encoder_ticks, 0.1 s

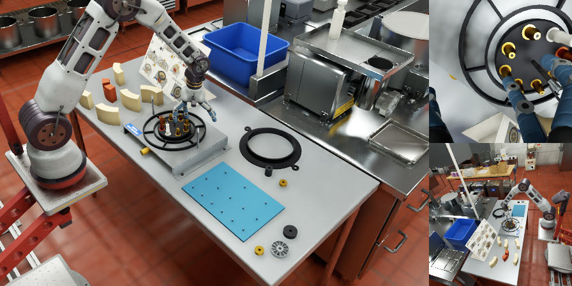R joints 7 35 107 6 43 -155, 788 -46 117, -7 8 -99, -80 59 11, 126, tips 19 -95 134, 18 58 147, -18 10 156, -18 -96 134. Torso joints 432. Base. Camera 31 -988 1012, 52 55 -65, 74 -67 3
2129,2445,3264,2117,2539,284,126,19,-95,134,18,58,147,-18,10,156,-18,-96,134,432,0,0,2048

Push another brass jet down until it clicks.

2123,2436,3276,2096,2533,318,126,19,-96,134,18,58,147,-18,9,156,-18,-96,134,431,0,0,2048
